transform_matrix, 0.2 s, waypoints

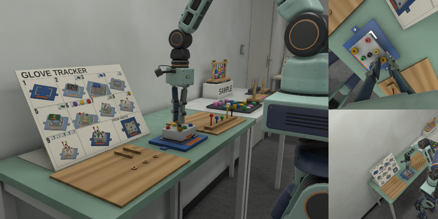R 449 -47 900, 0 1 -100, 93 -38 0, 20. Base. Camera -53 812 1147, 54 -82 -22, -83 -55 1
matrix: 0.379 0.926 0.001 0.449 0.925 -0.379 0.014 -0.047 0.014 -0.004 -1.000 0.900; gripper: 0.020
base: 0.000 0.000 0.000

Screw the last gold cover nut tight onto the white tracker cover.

matrix: 0.785 0.619 0.008 0.451 0.619 -0.785 0.011 -0.048 0.014 -0.004 -1.000 0.900; gripper: 0.014
